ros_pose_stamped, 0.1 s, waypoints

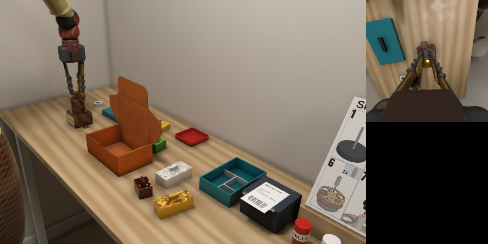R 646 147 155, 0 0 -100, -91 42 0, 25. Base. Camera -283 -847 625, 80 43 -43, 48 -88 2
pose: {position: {x: 0.6457, y: 0.1465, z: 0.1555}, orientation: {x: 0.539, y: -0.842, z: 0.001, w: 0.002}}
gripper: {position: 0.0253}
base: {forward: 0.0000, left: 0.0000, turn_left: 0.000}

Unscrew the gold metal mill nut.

pose: {position: {x: 0.6452, y: 0.1472, z: 0.1553}, orientation: {x: 0.788, y: -0.616, z: -0.001, w: 0.000}}
gripper: {position: 0.0000}
base: {forward: 0.0007, left: -0.0002, turn_left: 0.000}
